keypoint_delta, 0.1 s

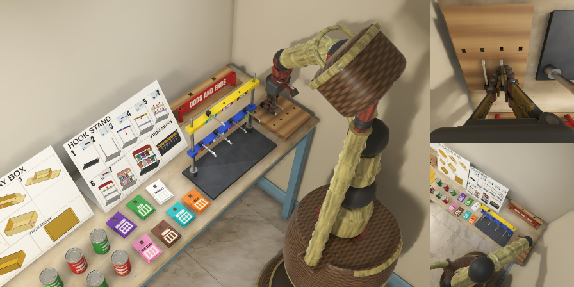R 247 1429 1354, -7 99 8, -68 0 -73, 5. Base. Camera 1481, 1 78 63, 100 -1 0

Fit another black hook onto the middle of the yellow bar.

R501478499496501498502501505 B500500500
